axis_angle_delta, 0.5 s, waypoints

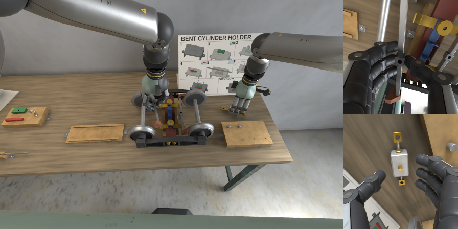R 626 -298 66, -3 2 -100, -96 28 4, 48, tips 0 -34 145, 23 31 147, 0 32 147, -23 31 146. L 543 78 170, -2 11 -99, 26 -96 -11, 9, tips 0 13 144, 23 -11 146, 0 -14 147, -23 -10 146. Base. Head 1 54. Camera 130 0 672, 58 1 -81, 2 -100 0

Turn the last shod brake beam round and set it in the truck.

right position: 0.0 0.0 0.0; rotation: -0.88 0.47 0.04 0.1; gripper: 4.7; thumb: 0.0 0.0 0.0; index: 0.0 0.0 0.0; middle: 0.0 0.0 0.0; ring: 0.0 0.0 0.0
left position: 0.3 -1.1 -4.5; rotation: 0.01 -0.02 -1.00 10.8; gripper: 0.0; thumb: 0.0 -2.2 -1.1; index: 0.0 1.1 -0.5; middle: 0.0 1.7 -0.7; ring: 0.0 1.4 -0.6
base: 0.0 0.0 0.0
head: 0.1 0.0
